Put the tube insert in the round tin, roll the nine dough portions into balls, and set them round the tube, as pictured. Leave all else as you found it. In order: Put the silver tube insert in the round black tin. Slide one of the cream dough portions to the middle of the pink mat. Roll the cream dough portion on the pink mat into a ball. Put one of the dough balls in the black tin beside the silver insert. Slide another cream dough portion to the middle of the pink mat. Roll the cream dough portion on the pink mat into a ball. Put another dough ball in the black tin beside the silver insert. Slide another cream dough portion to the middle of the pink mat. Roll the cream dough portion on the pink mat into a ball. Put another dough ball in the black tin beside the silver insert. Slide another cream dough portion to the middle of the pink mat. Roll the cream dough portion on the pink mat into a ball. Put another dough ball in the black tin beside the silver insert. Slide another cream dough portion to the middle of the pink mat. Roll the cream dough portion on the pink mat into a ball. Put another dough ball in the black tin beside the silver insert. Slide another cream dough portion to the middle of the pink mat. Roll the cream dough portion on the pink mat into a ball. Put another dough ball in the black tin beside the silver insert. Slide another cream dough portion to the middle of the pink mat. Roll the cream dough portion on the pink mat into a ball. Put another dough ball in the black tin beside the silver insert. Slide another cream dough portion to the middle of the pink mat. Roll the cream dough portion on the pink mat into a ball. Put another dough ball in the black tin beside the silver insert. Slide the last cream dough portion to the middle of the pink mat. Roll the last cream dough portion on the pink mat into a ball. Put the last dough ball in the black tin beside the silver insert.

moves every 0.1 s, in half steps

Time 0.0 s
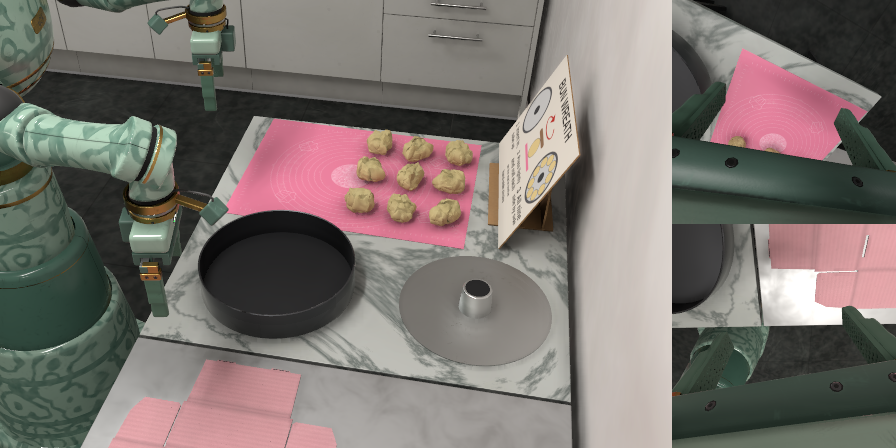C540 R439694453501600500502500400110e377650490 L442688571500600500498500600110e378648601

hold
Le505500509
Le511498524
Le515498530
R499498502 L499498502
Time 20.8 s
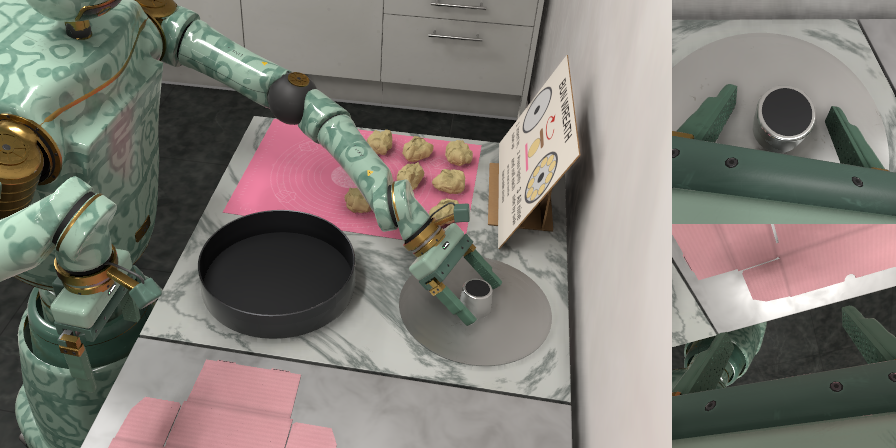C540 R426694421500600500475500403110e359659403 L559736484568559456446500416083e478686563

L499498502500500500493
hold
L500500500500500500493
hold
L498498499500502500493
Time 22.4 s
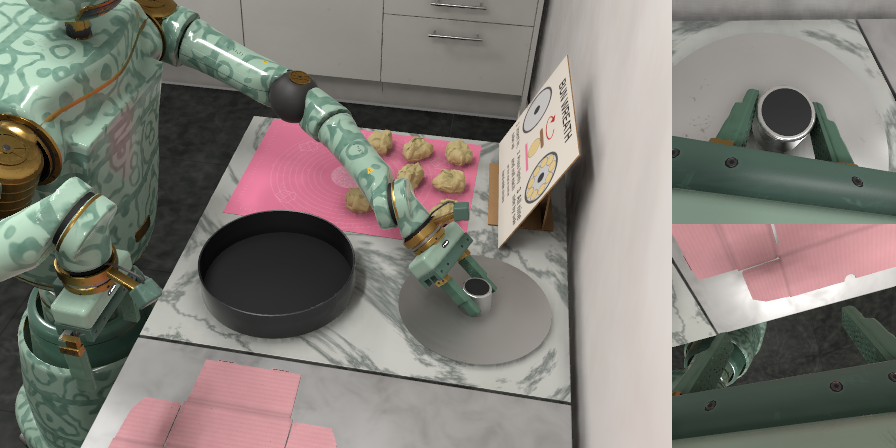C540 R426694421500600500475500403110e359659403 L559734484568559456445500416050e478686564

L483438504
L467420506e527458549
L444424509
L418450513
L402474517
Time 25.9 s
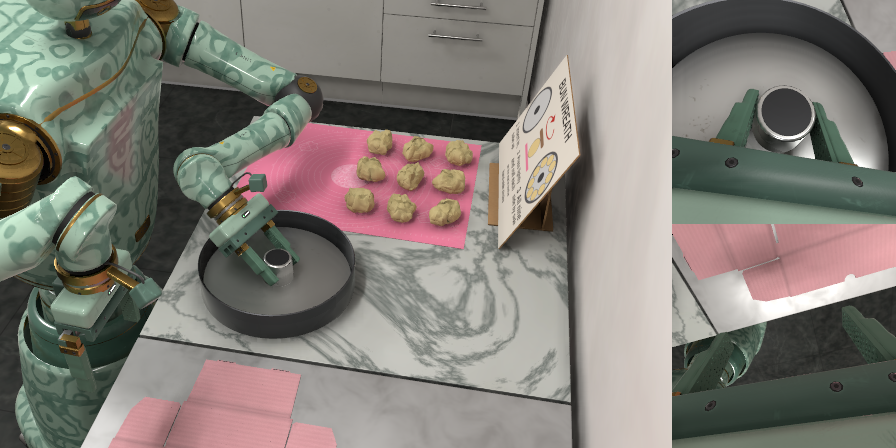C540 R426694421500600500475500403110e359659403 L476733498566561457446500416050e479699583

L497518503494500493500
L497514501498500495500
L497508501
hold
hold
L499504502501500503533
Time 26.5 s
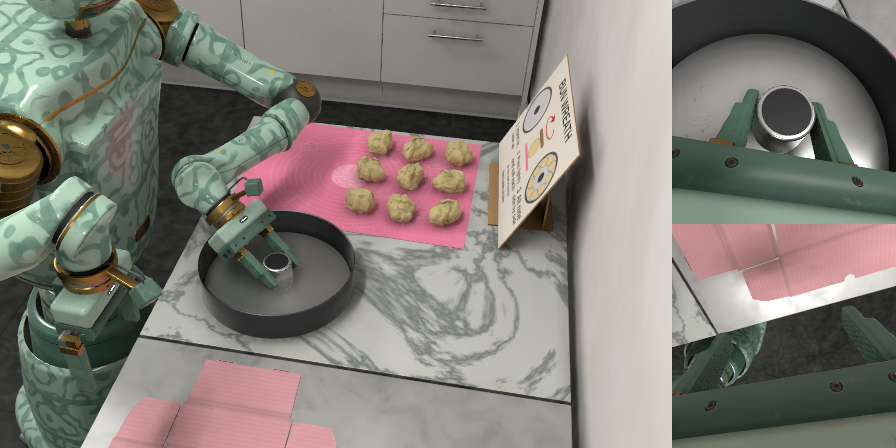C540 R426694421500600500475500403110e359659403 L476734499568558456446500416050e478701583

L500500500
L500498500
hold
hold
L500498500
hold
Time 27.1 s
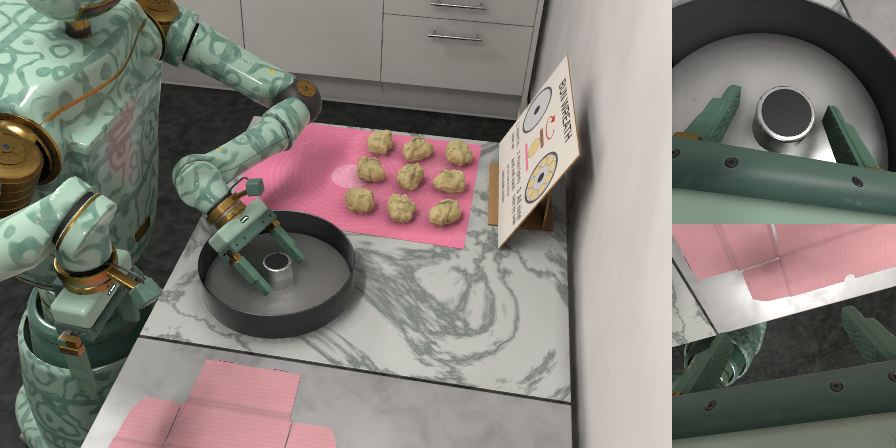C540 R426694421500600500475500403110e359659403 L476734499568559456446500416083e478701583

hold
hold
R499494502 L499494502
R497482501e495476502 L497482501e489496506
R497468501e489452504 L497466501501500498500e477488512
R495454502499500497500e492444503 L497454501e475474513
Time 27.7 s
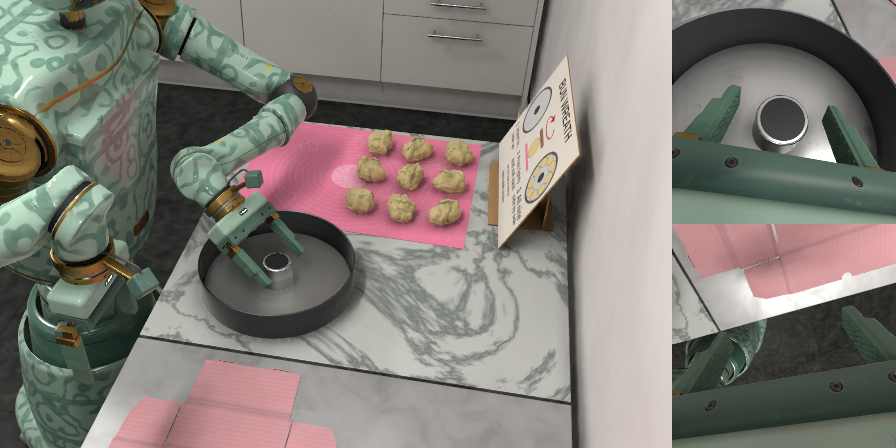C540 R426689421500600499475499403110e358654404 L476729499568558456446500416083e476699585

R497446503e495448502 L499446502e479466513
R500446500e500450500 L500448500e482464512
R502452501e502452501 L500452500e483462510
R500456500e497446503 L500454500498500499500e485462509
R498460499e491434505 L499460502e485464509
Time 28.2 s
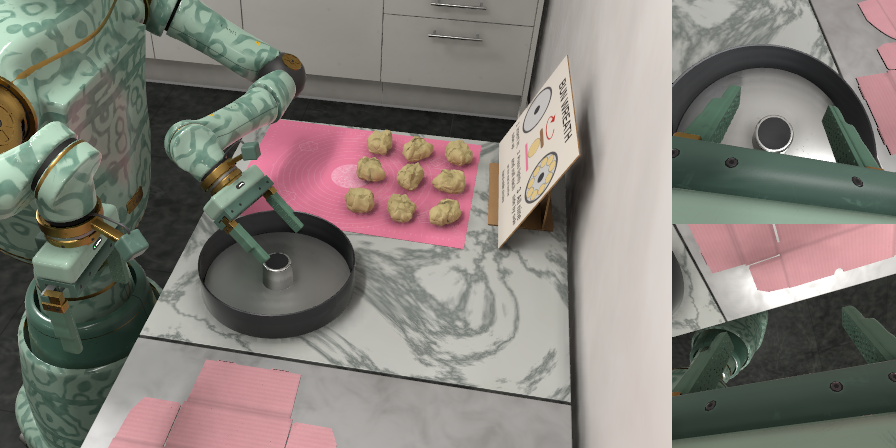C540 R425675421501600499475499403110e357640404 L476715499568558456446500416083e471689587

R500462500e489418511 L499464502e485464509
R501460503502500501500e488394519 L500462500e483466508
R502462501e489378526 L500462500e482470507
R502470501e493384525 L499472502e481472509
R502484501e498408525 L499486502501500503500e483486508
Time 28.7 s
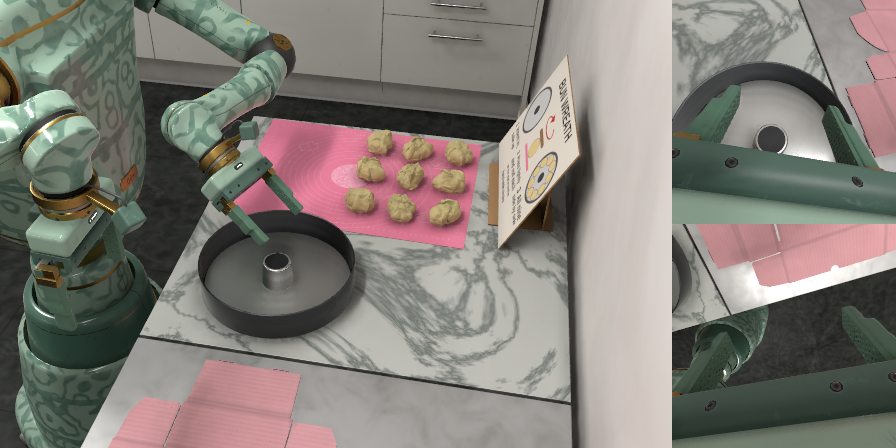C540 R426666421500600500475500403110e354611410 L476707499568558456446500416083e466680590

R501496498e499450517 L500498500e489500504
L500500500500500500500
hold
hold
L510498528498496499500
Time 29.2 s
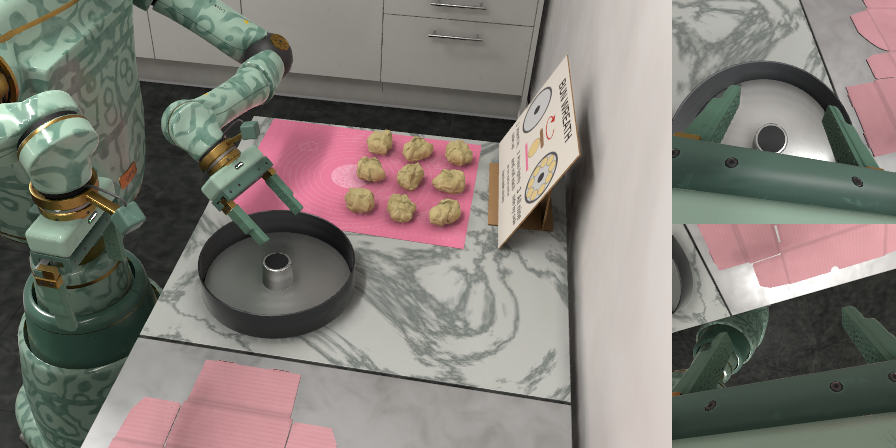C540 R426667421501600500475500403110e354605412 L476707499568559456446500416083e465681590

L523498558499492497500
L534498582499488497500
L540498595499486497500
L543502603500484496500
L543504603500484496500
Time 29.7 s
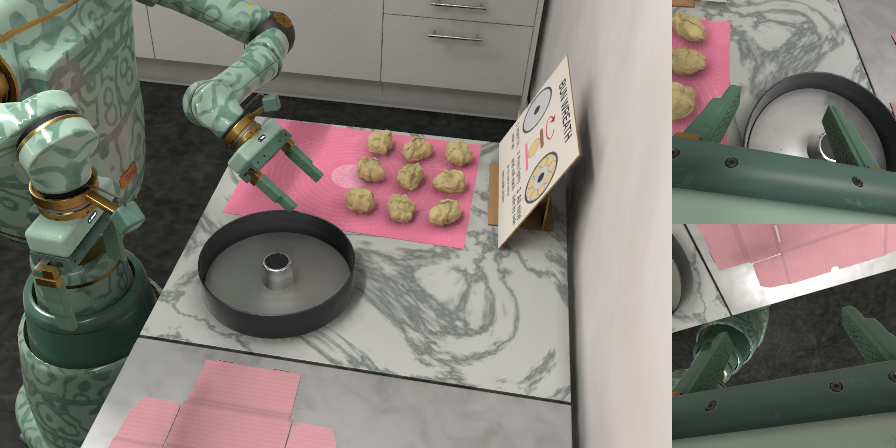C540 R426667421501600500475500403110e354605412 L486707524574556464457500410083e465679610

L543510603498484495500
L543514603498484495500e486472590
L541520602500484496500
L542524601499484497500
L540528600499486497500
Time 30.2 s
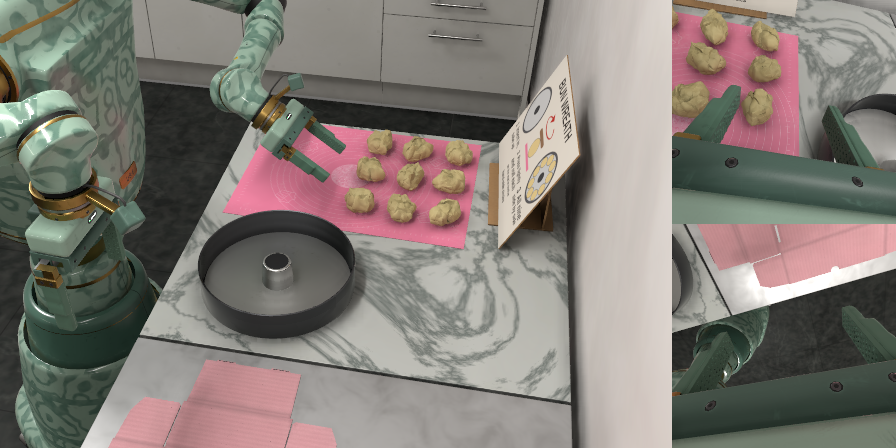C540 R426667421501600500475500403110e354605412 L498712551581553474470500405083e460673635

L538532599500486496500
L539538597500484496500
L537540592499484497500
L531536581499486497500
L524528565499490497500
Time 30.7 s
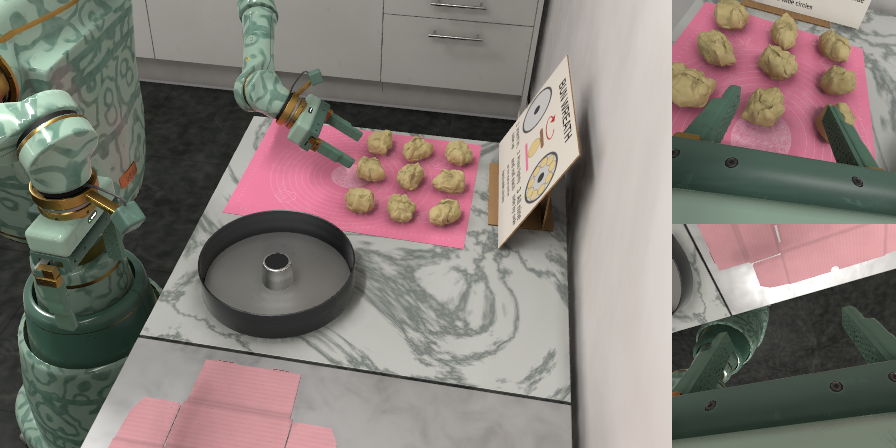C540 R426667421501600500475500403110e354605412 L507722574585550484482500402083e451668649

L513516536
hold
hold
hold
hold
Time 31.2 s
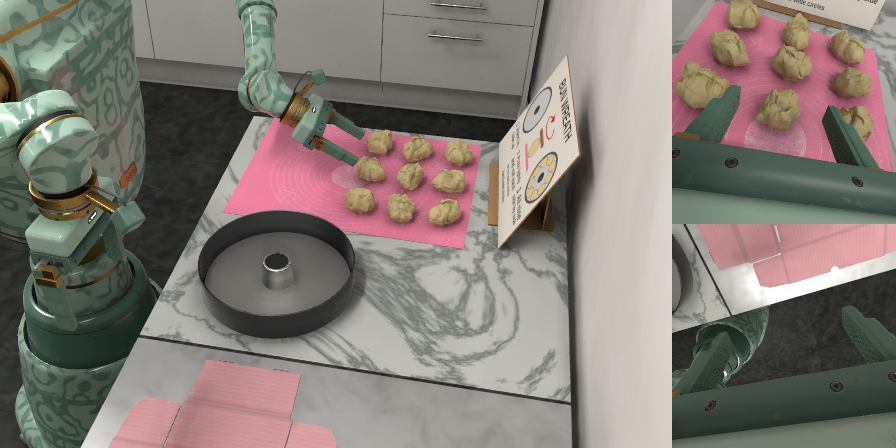C540 R426667421501600500475500403110e354605412 L509724579585550486484500401083e450667651

L508516497e509504489
L517534496e512512481
L524544495e509520478
L524550495e511522474
L521542496
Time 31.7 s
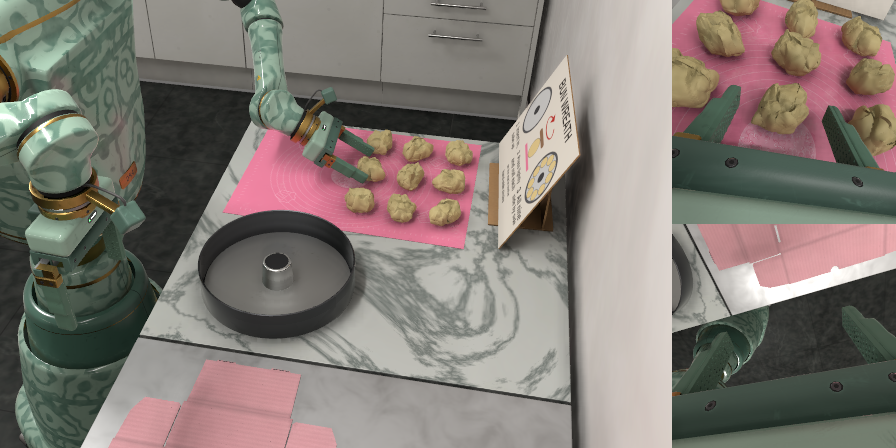C540 R426667421501600500475500403110e354605412 L514734577586550486484500401083e452671647

L516532498
L509522499
L504514500
hold
L500508500
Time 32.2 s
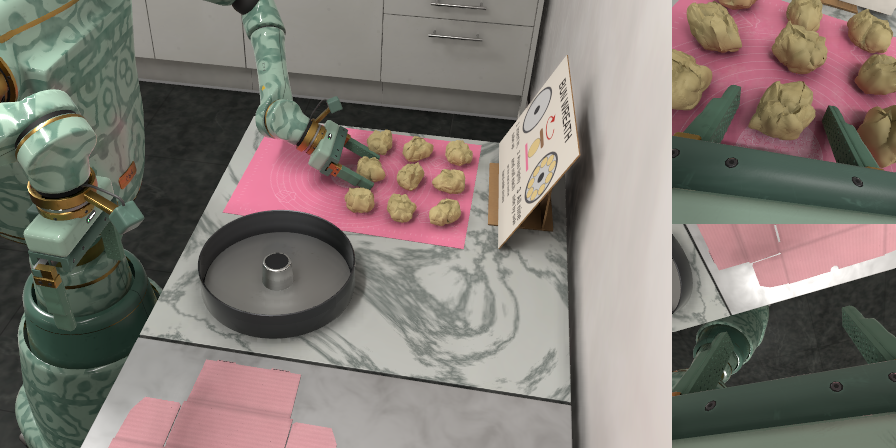C540 R426666421501600500475500403110e354605412 L517738577586549486484500401083e453673644

hold
L497508501
L497508501499500502460
L497508501501500503460
L497508501501500503460
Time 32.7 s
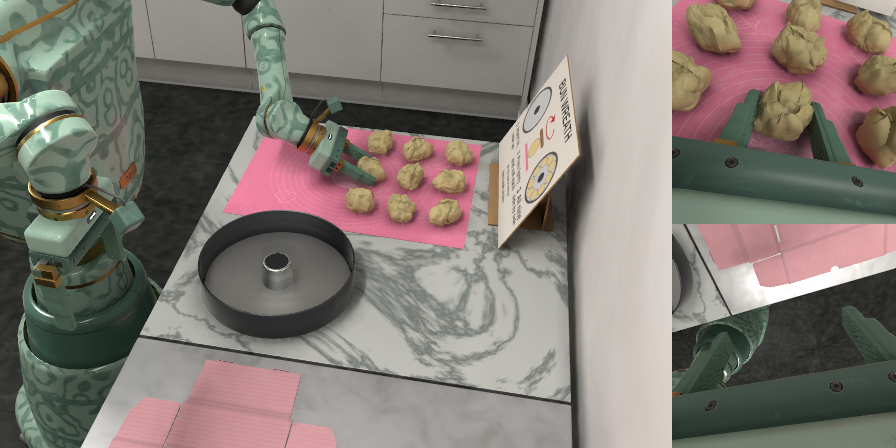C540 R426667421501600500475500403110e354605412 L517738577586549486484500401047e453673644

L497508501501500503490
hold
L497508501500500504497
hold
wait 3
L500500500500500500500
